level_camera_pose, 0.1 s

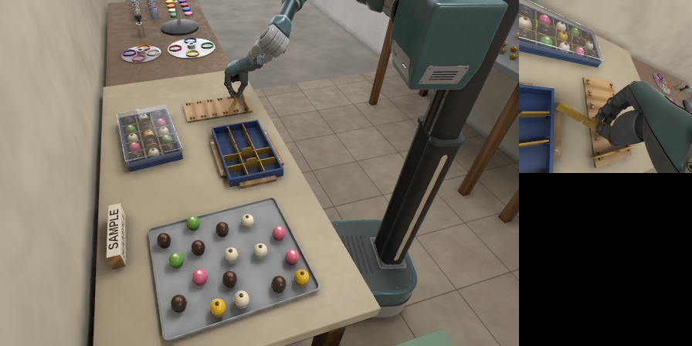R -78 601 1036, -9 100 2, -96 -9 26, 0, tips 15 38 125, 24 51 126, 6 52 126, -10 42 56, -22 42 51. Base. Camera 1559, 0 68 73, 100 0 0
R481650509491600502404491526000t500500500i500500500m500500500r500500500l500500500 B500500500

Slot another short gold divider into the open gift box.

R482650502491600503410491543000t502514495i498493497m499494496l501499501
